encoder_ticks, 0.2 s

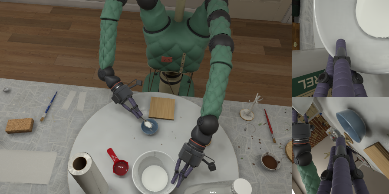R joints 20 5 84 43 75 47 -43, 635 -148 65, 60 71 -38, -25 -29 -92, 8. L joints -4 85 -10 37 14 23 -80, 917 29 77, 71 -37 -60, -69 -54 -48, 11. Torso joints 140. Camera 1191 -59 966, -59 -6 -81, -12 99 1
2276,2108,3007,2535,2901,2581,1558,8,2008,3011,1932,2473,2209,2306,1132,11,140

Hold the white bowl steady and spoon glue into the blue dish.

2238,2081,2931,2636,2772,2489,1679,7,2007,3011,1932,2474,2194,2305,1146,7,140
